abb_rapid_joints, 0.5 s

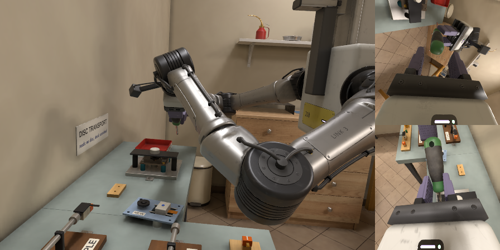R joints 63 40 -62 111 -80 43 -36, 507 -36 198, 13 91 -40, 99 -8 14, 25. L joints 63 35 -45 107 101 -73 -118, 506 60 249, -1 -82 -57, 0 -57 82, 55. Torso joints 254. Base. Camera 460 837 350, 2 -98 -20, -100 -3 5
T_ROB_R: MoveAbsJ [62.7,40.3,-61.9,110.8,-80.4,43.1,-35.9], vmax, fine, tool0;
T_ROB_R: g_MoveTo 25.3;
T_ROB_L: MoveAbsJ [62.5,35.0,-45.1,106.7,101.1,-73.4,-118.0], vmax, fine, tool0;
T_ROB_L: g_MoveTo 55.0;
Set_torso [254.1];
Set_base [0.0,0.0,0.0];

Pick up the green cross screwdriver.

T_ROB_R: MoveAbsJ [62.8,40.0,-62.0,110.6,-80.6,43.0,-35.7], vmax, fine, tool0;
T_ROB_R: g_MoveTo 0.0;
T_ROB_L: MoveAbsJ [62.5,35.2,-45.0,106.7,101.2,-73.6,-118.1], vmax, fine, tool0;
Set_base [0.1,0.7,0.1];
